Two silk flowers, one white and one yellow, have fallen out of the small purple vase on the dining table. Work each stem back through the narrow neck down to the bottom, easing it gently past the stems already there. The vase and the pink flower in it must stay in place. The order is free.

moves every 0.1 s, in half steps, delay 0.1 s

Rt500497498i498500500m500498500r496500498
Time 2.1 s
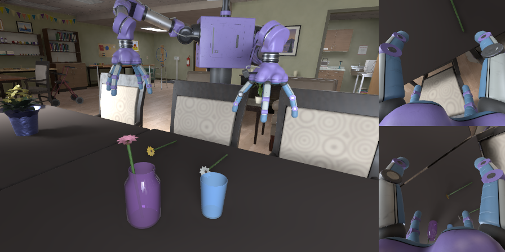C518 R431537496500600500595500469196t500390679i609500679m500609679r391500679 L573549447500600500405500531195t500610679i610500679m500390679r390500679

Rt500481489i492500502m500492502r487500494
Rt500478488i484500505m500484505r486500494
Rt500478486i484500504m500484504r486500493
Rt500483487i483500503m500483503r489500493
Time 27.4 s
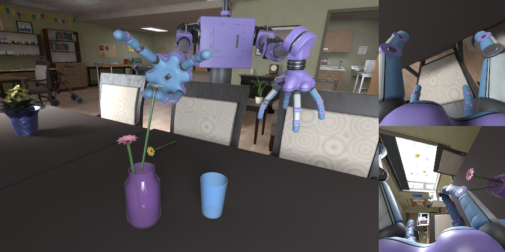C518 R481522371484517403558581505135t500359658i514499680m499513680r360500660 L600553447511599513403508523195t500610679i610500679m500390679r390500679

R494552502501500502500
R494554500
R494554500
R494552500
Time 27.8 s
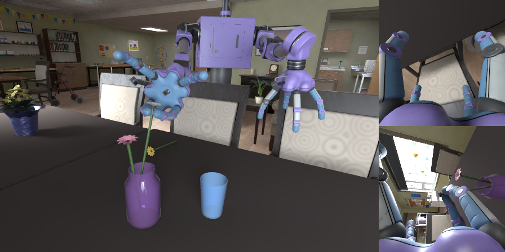C518 R479533371484518403557582505135t500359658i514499680m499513680r360500660 L600553447511599513403508523195t500610679i610500679m500390679r390500679

R494550500
R494546500502498499500
R494544502
R496538501
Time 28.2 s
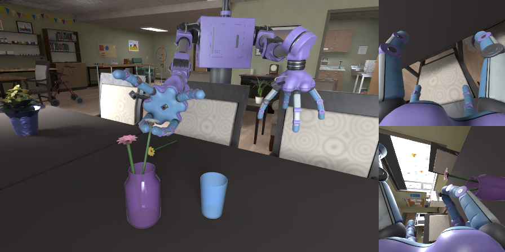C518 R478543371485518403558581506135t500359658i514499680m499513680r360500660 L600553447511599513403508523195t500610679i610500679m500390679r390500679

R498534501
R497526499
R496522499
R497518499
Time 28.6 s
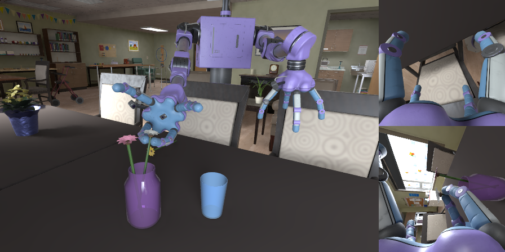C518 R477549372485518403558581507135t500359658i514499680m499513680r360500660 L600553447511599513403508523195t500610679i610500679m500390679r390500679

R498518501
R499512498
R499506498
hold
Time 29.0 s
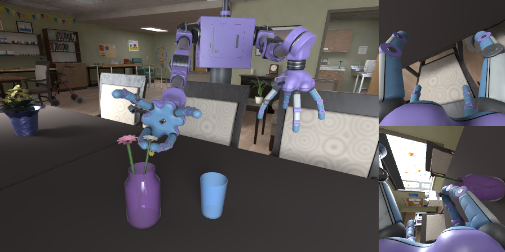C518 R477552372485519403558581507135t500359658i514499680m499513680r360500660 L600553447511599513403508523195t500610679i610500679m500390679r390500679

hold
hold
Ri506500501m500506501
hold
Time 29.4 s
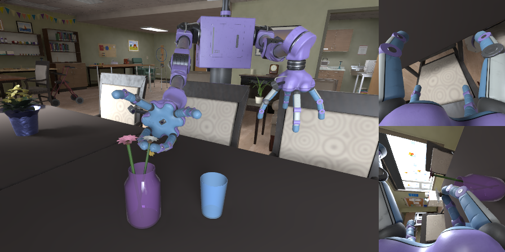C518 R477553372485518403558581507135t500359658i514499680m499513680r360500660 L600553447511599513403508523195t500610679i610500679m500390679r390500679

Ri506500501m500506501
Ri506500500m500506500
Ri506500500m500506500
Ri506501500m501506500
